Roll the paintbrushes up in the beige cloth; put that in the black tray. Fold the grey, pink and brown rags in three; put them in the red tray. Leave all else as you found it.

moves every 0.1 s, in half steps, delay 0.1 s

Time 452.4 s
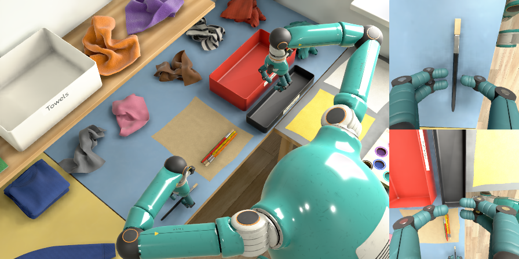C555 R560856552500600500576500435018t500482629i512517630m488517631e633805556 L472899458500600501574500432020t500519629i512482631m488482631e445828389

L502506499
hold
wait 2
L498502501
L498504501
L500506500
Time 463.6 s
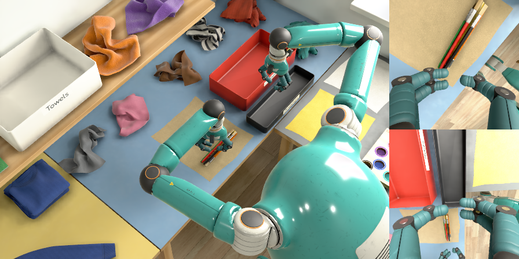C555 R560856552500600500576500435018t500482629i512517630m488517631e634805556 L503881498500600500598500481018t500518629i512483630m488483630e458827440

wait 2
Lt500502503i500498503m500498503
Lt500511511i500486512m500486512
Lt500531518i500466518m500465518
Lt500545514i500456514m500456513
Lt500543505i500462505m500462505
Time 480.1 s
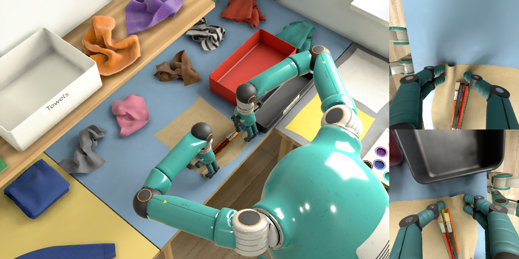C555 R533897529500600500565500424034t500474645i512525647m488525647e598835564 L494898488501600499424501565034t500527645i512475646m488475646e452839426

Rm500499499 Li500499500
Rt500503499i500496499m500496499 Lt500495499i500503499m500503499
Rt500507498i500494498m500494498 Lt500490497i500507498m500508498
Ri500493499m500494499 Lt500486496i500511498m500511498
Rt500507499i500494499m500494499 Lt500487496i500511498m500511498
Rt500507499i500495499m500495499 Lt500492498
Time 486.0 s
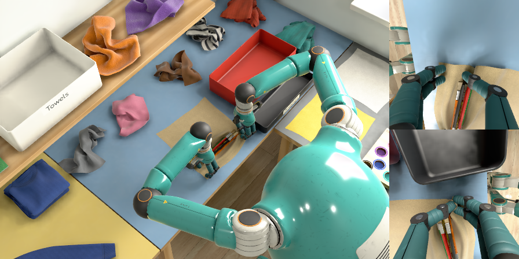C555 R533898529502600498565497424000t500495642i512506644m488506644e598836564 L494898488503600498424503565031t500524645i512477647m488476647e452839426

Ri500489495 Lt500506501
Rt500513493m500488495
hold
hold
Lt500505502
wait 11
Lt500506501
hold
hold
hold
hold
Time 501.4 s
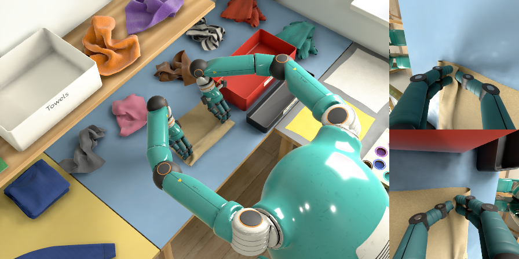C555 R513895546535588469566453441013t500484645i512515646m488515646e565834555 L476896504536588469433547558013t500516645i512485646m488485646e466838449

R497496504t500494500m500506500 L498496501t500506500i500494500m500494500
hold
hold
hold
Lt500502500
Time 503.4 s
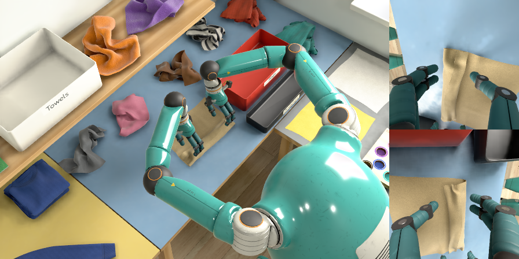C555 R512888541514598488573481434060t500461646i512538647m488538647e576827560 L482888508514598488426519565060t500539646i512462647m488462647e460832441

R499496482511500512500 L521496509511500512500
R499496482511500512500 L521496509511500512500
R498496483509500513500 L520496507511500512500
R498496488508500511500 L517496507509500509500
R500498491507500508500 L512498505506500506500
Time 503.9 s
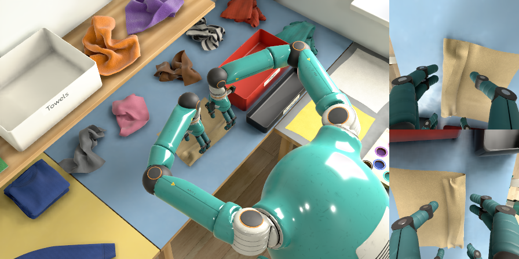C555 R511887536503600498574497433060t500461646i512538647m488538647e580826561 L487887510503600498425504566060t500539646i512462647m488462647e460831441

hold
L503500501501500502500
hold
hold
R501504497 L500504500
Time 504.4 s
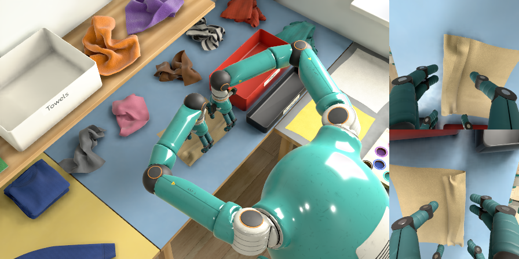C555 R511887536500600500574500433060t500461646i512538647m488538647e580826561 L488887511500600500425500566060t500539646i512462647m488462647e460831442

R501510497 L501508502500502500500
R501514497499502498500 L501514502
R500516496 L501516502499504498500
R500518496499502498500 L503518501
R500520496 L503518501499504498500
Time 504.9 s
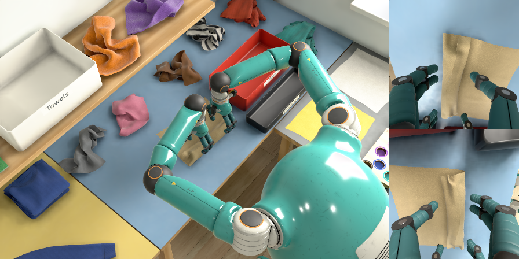C555 R511890535501600500574499432060t500461646i512538647m488538647e579828561 L489890511501600499426501567060t500539646i512462647m488462647e460833442

R501520497498502501500 L501518502
R501520497498502501500 L501518502500502500500
R501520497 L502520499
R501518497 L502520499
R500514500 L500516500
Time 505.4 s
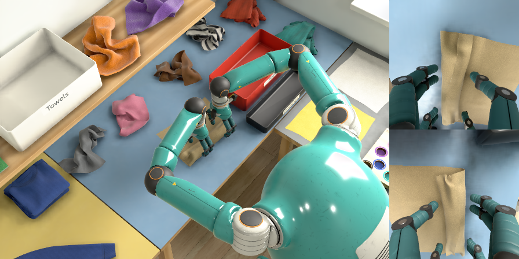C555 R511895534501600499573498431060t500461646i512538647m488538647e579831561 L489895511501600499427502569060t500539646i512462647m488462647e461835442

R500510500 L498510501
R500506500
hold
hold
hold
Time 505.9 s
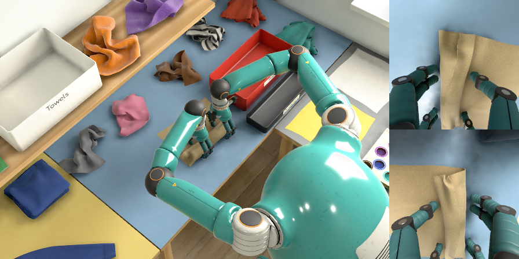C555 R511897534501600499573498432060t500461646i512538647m488538647e579831561 L489897511501600499427502569060t500539646i512462647m488462647e461836442

Rt500502500i500498500m500498500 L502500499t500498500i500502500m500502500
R502500499t500503500 Lt500497500
Rt500503500i500497500m500497500 L502500499t500497500i500503500m500503500
R504500498t500503500 L504500498t500497500
Rt500506499i500495499m500495499 Lt500494499i500505499m500505499
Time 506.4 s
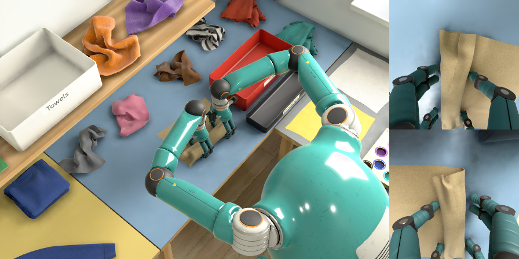C555 R511897534501600499573498432055t500463646i512536647m488536647e580831561 L489897511501600499427502568055t500537646i512464647m488464647e461836442

R501500497t500505500i500495500m500495500 L501500497t500495500i500505500m500505500
R501500497t500502500i500498500m500498500 L501500497t500499500i500501500m500501500
Rt500505500i500496500m500496500 L504500498t500497500i500503500m500503500
R504500498t500501500i500499500m500499500 L504500498t500497500i500503500m500503500
Rt500504499i500497499m500497499 Li500502500m500502500
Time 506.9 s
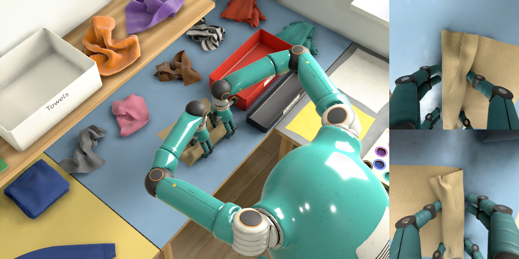C555 R512897533501600499573498432044t500469645i512531647m488531647e580831561 L490897510501600499427502569046t500531645i512469646m488468646e461836442

R502500499t500503500i500497500m500497500 L501500497t500494499i500504499m500505499
R501500497t500502500i500498500m500499500 Lt500495500i500505500m500505500
R503500496t500505500i500496500m500497500 L502500499
Rt500504500i500495500m500496500 L504500498t500497501i500504501m500504501
R502500499t500504500 Li500504500m500504500
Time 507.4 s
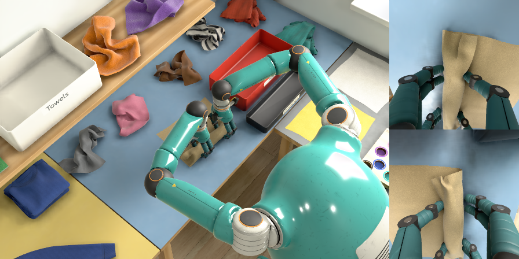C555 R512897532501600499573498432036t500474645i512527646m488528646e580831561 L490897510501600499427502569034t500525645i512474646m488474646e461836442

R502500499i500496500m500496500 L501500497t500497500i500502500m500502500
R504500498i500499500m500499500 L501500497t500493498i500505499m500505499
Rt500505499i500497499m500497499 L504500498t500493498i500505499m500505499
Rt500507498i500496499m500496499
Ri500496499 Lt500498500i500502500
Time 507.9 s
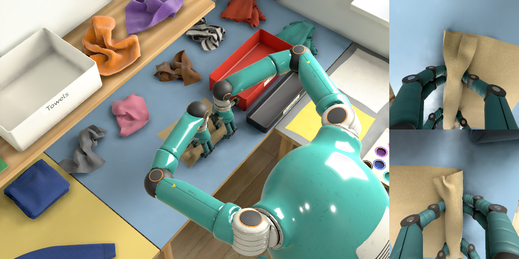C555 R513897532501600499573499432028t500478645i512523646m488523646e580831561 L491897509501600499427502568023t500519644i512480646m488478646e460836441

Rt500504499 Li500501500m500502500
R499500498
Lt500500501i500500501m500501500
R500500500
hold
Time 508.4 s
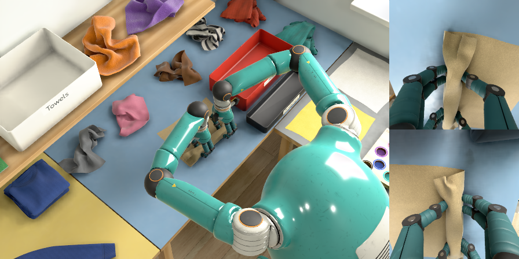C555 R513897532501600499573498431025t500480644i512522646m488521646e580831561 L491897509501600499427502569023t500519645i512479647m488479647e460836441

Lt500499500i500501500m500502500
hold
Rt500502500m500499500
R499500498 L499502498
R497500495i500498500 L497502495
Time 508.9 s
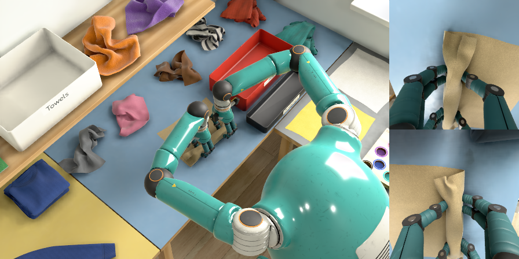C555 R513897532501600499573498431025t500480645i512522646m488521646e580831561 L491897509501600499427502569023t500519646i512479647m488479647e460836441

R495500491t500501500 L495502491
R494500485m500500501 L494502485
R493500483499498498500i500499500e484496495 L492502481500498500500
R492502481t500500501 L494502481
R490502482 L491502480
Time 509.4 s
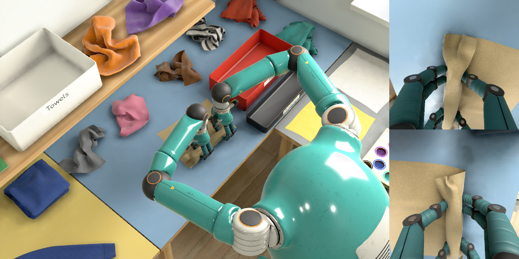C555 R511897529502600498573498432025t500480645i512522646m488522647e577831560 L490897506501600500427501568023t500519646i512479647m488479647e458836438

R492500481 L491500480
R492500481500498500500 L492500481497498499500
R492500481t500501499i500498500 L494502481
R490500482502498499500 L494502481500498500500
R490500482 L491500480
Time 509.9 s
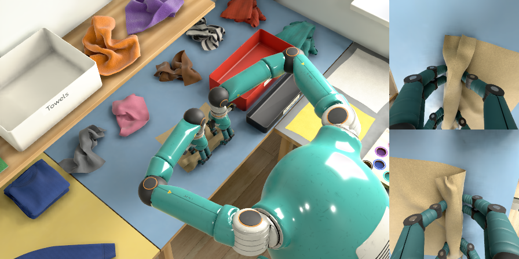C555 R509897524502600499574498433026t500479646i512522646m488522647e573832559 L488897501501600499426502567023t500519646i512479647m488479647e455836433

R492500481500498500500 L491500480500498500500
R492502481 L494502481
R492500481 L492502481
R492500481500498500500 L492500481500498500500
R492500481i500499500 L491500480
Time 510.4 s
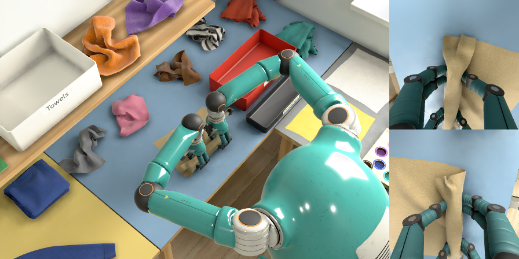C555 R507897519502600499575498434025t500479645i512521647m488522647e569833557 L486897496501600499425501566023t500519646i512479647m488479647e453836428

R492500481 L493502479
R493500483 L494502481497498499500
R492500486500498500500 L494502485
R495500491 L495500491
L497500495500500500500
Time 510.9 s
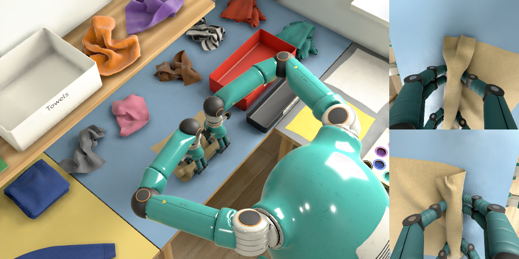C555 R505897515502600499576498435025t500479645i512522647m488522647e566833555 L484897491502600498424502565023t500519646i512479647m488479647e451836424

R499500498
hold
hold
hold
hold
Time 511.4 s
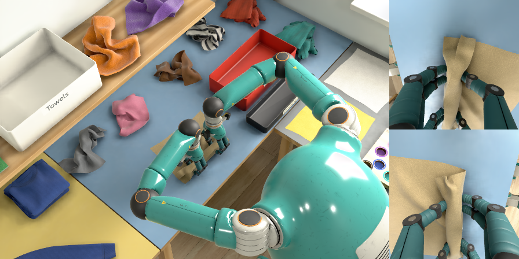C555 R505897514502600499576498435025t500479645i512522647m488522647e566833555 L484897490501600499424502565023t500519646i512479647m488479647e451836424

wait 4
Rt500500501i500499500 Lt500500499m500501500
Rt500496500i500503500m500503500 L500500500t500504500i500497500m500497500
R500498500t500492500i500506500m500506500 L500498500t500509500i500493500m500493500
R500496500t500492500i500507500m500507500 L500496500t500510501i500492500m500492500
R500492500 L500494500t500507500
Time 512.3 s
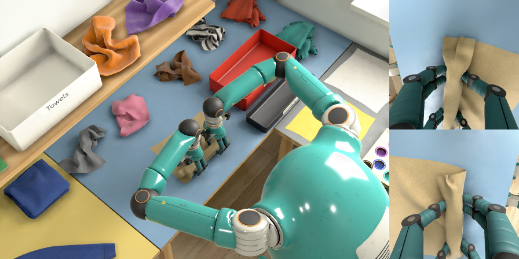C555 R505896514502600499576498435034t500474646i512525647m488525647e566833555 L484897490502600498424502565032t500525646i512475647m488475647e451836424

R500492500 L500492500
R500488500 L500488500
R500484500t500499500 L500482500
R500478500 L500478500
R500474500 L501474502
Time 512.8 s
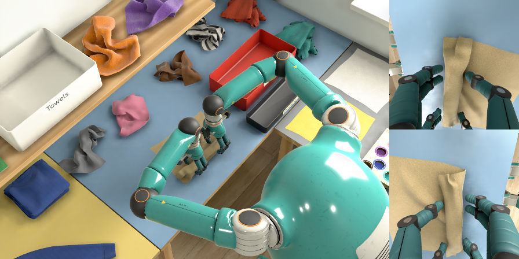C555 R505893514502600499576498435042t500470646i512529647m488529647e566831555 L484893490501600498424502565042t500530646i512471647m488471647e451834424

R500474500 L501474502
R500478500 L500478500
R501488502 L499488498
L500496500
R500500500
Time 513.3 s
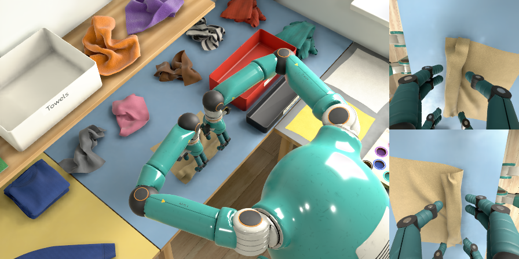C555 R505888514502600499576498435042t500470646i512529647m488529647e566829556 L484888490501600498424502565042t500530646i512471647m488471647e450832424

hold
R498500501t500501500 L498500501
R499498510500506500500 L491498505500496500500
R495498521500514500500i500499500m500499500 L482496510500490500500t500499500i500501500m500501500
R492496532499522498500t500501500m500498500 L473496517500484500500t500496499i500504499m500504499
R490496540497526499500m500499500 L464494522500480500500t500497500i500503500m500503500
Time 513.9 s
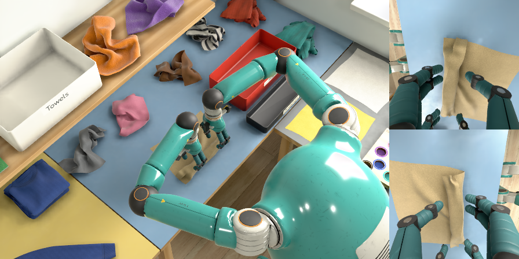C555 R504887517502600499571498430041t500471646i512529647m488529647e567828556 L482887492502600498421502561041t500530645i512472647m488471647e451831425

R488494545498528501500t500504499i500497499m500497499 L461494524500478500500t500497499i500503499m500503499
R489494547500530500500t500503500i500497500m500497500 L461494524499478498500t500499500i500501500m500501500
R488498545500530500500t500503499i500497499 L461496524499480498500t500497500i500503500m500503500
R486502544500530500500t500501500i500498500 L461500524500480500500t500499500i500501500m500501500
R483506544500530500500t500503500i500498500m500498500 L460506527501480502500t500498500i500502500m500502500
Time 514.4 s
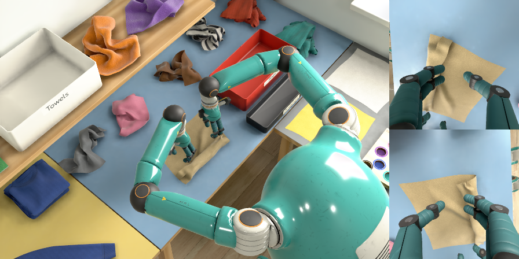C555 R501886529501600497550497413034t500474645i512525646m488525647e569828557 L471886498503600498411504545033t500525645i512476646m488475646e452830427

R483508544500530500500t500501500 L461510528503482501500t500501500i500500501m500500501
R483510544500528500500t500502500i500498500m500497500 L461510528502482499500t500498500i500502500m500502500
R482510542502528499500t500500501m500499500 L458512527500482500500t500499501i500501500m500501500
R482510542502530499500t500503500i500498500m500498500 L459512529500482500500t500497500i500503499m500503499
R480510543500530500500t500501500m500499500 L459512529501482502500t500499500i500501500m500501500
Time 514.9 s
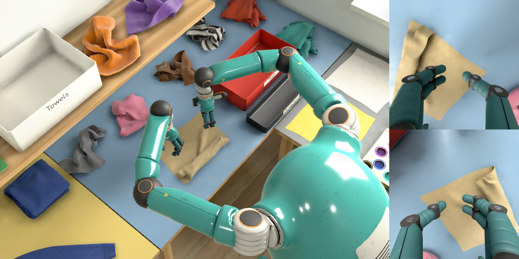C555 R496889541501600497524497403030t500476646i512523646m488523647e568829557 L460889506503600499404504528030t500524645i512477647m488477647e454831433

R480512543500530500500 L459510529501482502500m500501500
R482512542500528500500 L461510528500482500500
R486508533501522502500 L470510523500486500500i500501500
R490506524501516502500 L478508519501490502500
R495502512500510500500
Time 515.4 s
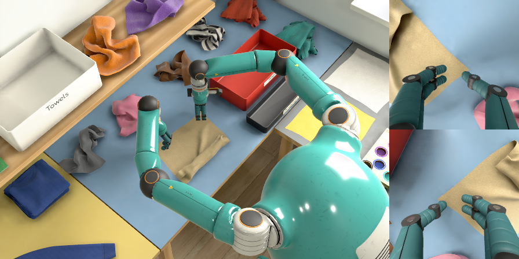C555 R492891552500600496499496400028t500477645i512522646m488522647e566830555 L450892513504600499401504513028t500523645i512478647m488478647e459832440

L496500502
R500500500
R500500500
hold
R500504500 L500504500
R500508500503500501500 L498508501
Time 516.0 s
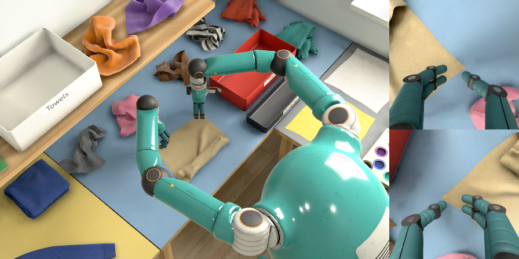C555 R491892553500600496496496400028t500477645i512522646m488522647e565831555 L449892514503600500401503512027t500523645i512479647m488478647e459832440

R500512500 L498512501
R500514500 L500514500
R500516500 L500516500
R500516500502498499500 L500516500
R500514500 L500514500
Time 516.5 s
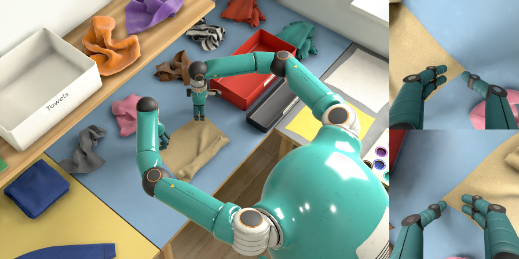C555 R491895553500600498496498400028t500477645i512522646m488522647e565832555 L449895514503600500401503512027t500523645i512479647m488478647e459834441

R500510500501500502500 L500510500
R500506500
R500502500500500500500
L500500500
hold
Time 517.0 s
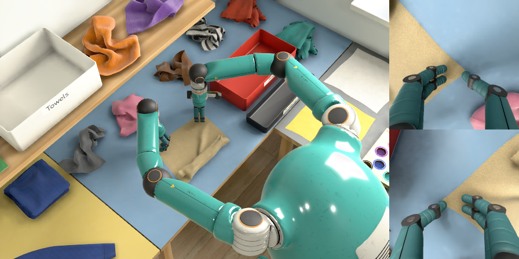C555 R491897553500600498497498400028t500477645i512522646m488522647e565833555 L449897514503600500401503512027t500523645i512479647m488478647e460834441

hold
hold
R500502500 L500502500
R500504500 L500506500
R500506500 L500508500
R500508500 L500506500
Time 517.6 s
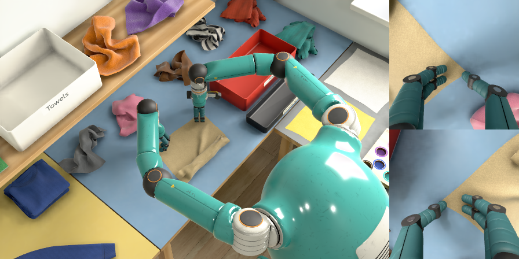C555 R491897553500600498497498400027t500477645i512522646m488522647e565833555 L449898514503600500401503512027t500523645i512479647m488478647e460835441

L500508500
Lt500500501
hold
Rt500499501
hold
hold
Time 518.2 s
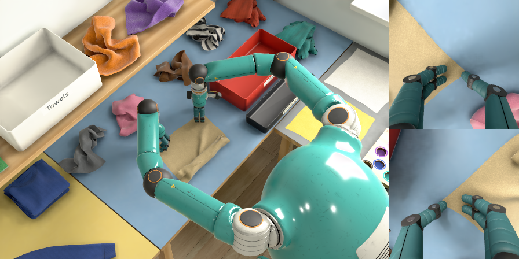C555 R491897553500600499497499400027t500478645i512522646m488522647e565833555 L449898514502600500401502512027t500522645i512479647m488478647e460835441

hold
hold
R500508500500500500500t500499501 L500508500500500500500
R500508500502500499500
hold
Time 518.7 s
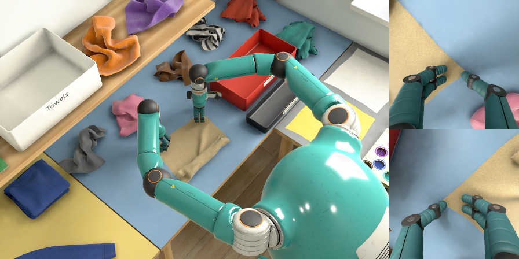C555 R491897553500600500497500400027t500478645i512522646m488522647e565833555 L449898514501600500401501512027t500522645i512479647m488478647e460835441

Rt500499501
hold
hold
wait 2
Rt500498501 L500508500498500501500
R499508498500500500500
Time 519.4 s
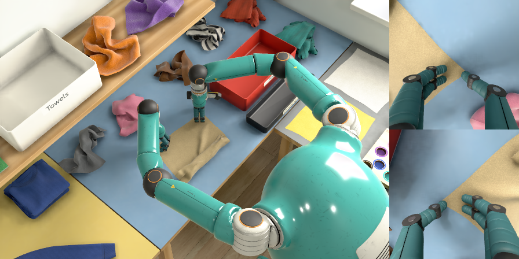C555 R491897553500600500497500400027t500478646i512522646m488522647e565833555 L449898514501600500401501512027t500522646i512479647m488478647e460835441

hold
R500508500 L500508500500500500500i500499500
hold
hold
hold
